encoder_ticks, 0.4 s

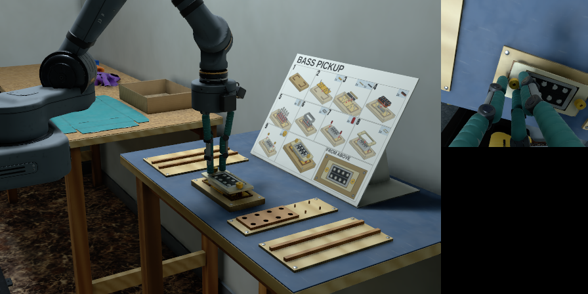R joints -28 58 25 118 -11 43 76, 477 -85 53, 0 1 -100, 89 -46 0, 21. Torso joints 732. Base. Camera -88 -1172 493, 45 84 -31, 88 -47 -1
1733,2703,2335,3393,1928,2533,2915,21,732,0,0,2048

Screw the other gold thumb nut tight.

1734,2701,2328,3392,1925,2543,2914,25,732,0,0,2048
